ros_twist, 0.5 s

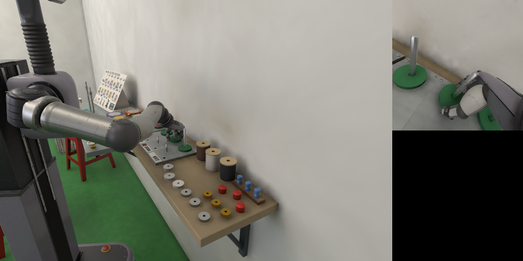R 468 153 28, -10 32 -94, 95 31 0, 33, tips 13 7 105, 12 68 105, 5 38 52, -9 36 47. Base. Camera 491 -835 462, 7 92 -38, 100 -7 -1

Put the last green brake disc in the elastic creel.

twist: {linear: {x: 0.000, y: -0.001, z: 0.000}, angular: {x: 0.00, y: 0.00, z: 0.00}}
gripper: {position: 0.020}
thumb: {thumb_x: -0.003, thumb_y: -0.037, thumb_z: 0.004}
index: {index_x: -0.003, index_y: 0.033, index_z: 0.006}
middle: {middle_x: 0.000, middle_y: 0.000, middle_z: 0.000}
ring: {ring_x: 0.000, ring_y: 0.000, ring_z: 0.000}
cmd_vel: {linear: {x: 0.000, y: 0.000}, angular: {z: 0.000}}
